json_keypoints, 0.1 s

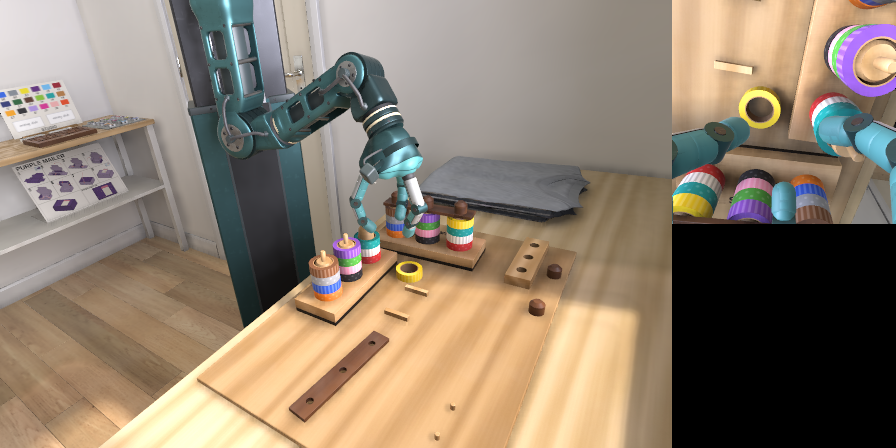R 308 183 112, 0 0 -100, -96 -30 0, 56, tips 0 -36 152, 32 18 152, -31 18 152. Base. Camera 893 -65 436, -87 22 -45, 29 95 -10
{"arm": {"points": [308.1, 183.6, 231.6, 344.1, 194.4, 111.5, 271.9, 172.1, 111.6], "thumb": [0.0, -35.7, 152.1], "index": [31.5, 18.2, 152.2], "middle": [-31.3, 18.1, 152.4]}, "base": [0.0, 0.0, 0.000]}

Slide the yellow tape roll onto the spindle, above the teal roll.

{"arm": {"points": [320.2, 195.9, 192.5, 354.5, 213.1, 72.7, 285.9, 180.9, 72.3], "thumb": [0.0, -34.9, 152.0], "index": [31.4, 18.6, 152.2], "middle": [-31.2, 18.4, 152.3]}}
